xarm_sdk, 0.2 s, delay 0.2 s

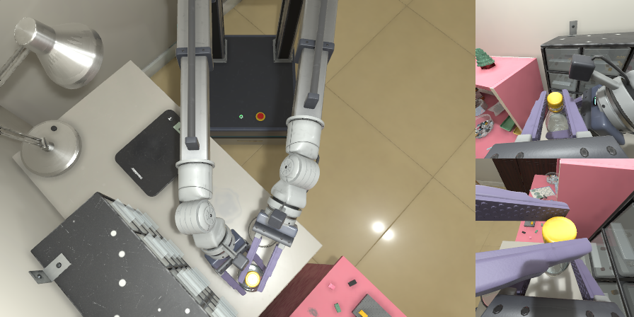R 945 -31 130, 50 47 -73, 68 -73 -1, 58. L 944 -34 225, 86 -38 -33, -41 -91 0, 30. Camera 903 -61 974, -28 0 -96, 0 100 0
right.set_servo_cartesian([945.1, -31.2, 130.3, -179.6, -43.2, 42.6])
right.set_gripper_position(621)
left.set_servo_cartesian([943.7, -34.4, 224.9, 179.9, -70.6, -24.0])
left.set_gripper_position(321)

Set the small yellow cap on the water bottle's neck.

right.set_servo_cartesian([945.0, -31.3, 130.6, -179.7, -43.0, 42.7])
right.set_gripper_position(499)
left.set_servo_cartesian([943.3, -34.7, 217.9, 180.1, -68.5, -24.1])
left.set_gripper_position(191)
